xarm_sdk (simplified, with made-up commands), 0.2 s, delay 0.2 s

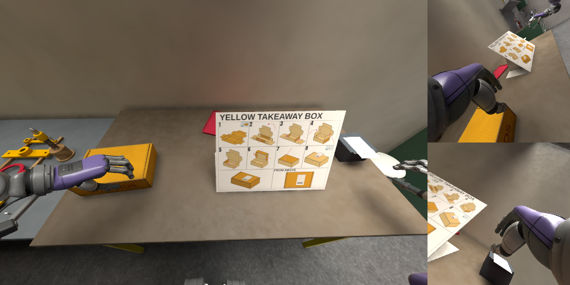R 364 -567 934, 79 26 -55, 53 17 83, 28, tips 15 25 124, 21 68 125, 4 68 126, -12 69 122. L 359 261 936, 22 -30 -93, -53 76 -37, 35, tips 15 -22 125, 21 -72 125, 4 -72 125, -12 -72 122. Base. Head -1 48. Camera 161 -2 1320, 66 -1 -75, -2 -100 0
right.set_servo_cartesian([363.9, -567.1, 934.4, 123.4, -0.2, 107.8])
right.set_gripper_position(249)
right.move_thumb(14.8, 25.3, 123.9)
right.move_index(21.4, 68.4, 125.2)
right.move_middle(4.3, 68.3, 125.6)
right.move_ring(-12.3, 69.3, 121.8)
left.set_servo_cartesian([359.2, 261.4, 936.4, -158.2, 0.2, -145.0])
left.set_gripper_position(306)
left.move_thumb(14.6, -22.4, 124.5)
left.move_index(21.2, -71.8, 125.2)
left.move_middle(4.0, -72.1, 125.3)
left.move_ring(-12.3, -72.3, 121.5)
base.move(0.0, 0.0, 0.0)
head.move(-1.1, 48.4)

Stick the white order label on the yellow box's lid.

right.set_servo_cartesian([364.1, -567.0, 934.3, 123.4, -0.2, 107.8])
right.move_thumb(14.9, 25.5, 124.2)
right.move_index(21.0, 68.0, 125.4)
right.move_middle(3.8, 68.0, 125.1)
right.move_ring(-12.3, 70.1, 121.8)
left.set_servo_cartesian([359.2, 261.5, 936.5, -158.2, 0.2, -145.0])
left.set_gripper_position(305)
left.move_thumb(14.7, -22.2, 124.5)
left.move_index(21.1, -71.8, 124.9)
left.move_middle(4.1, -71.4, 125.6)
left.move_ring(-12.3, -72.8, 121.4)
base.move(3.4, -45.5, -0.1)
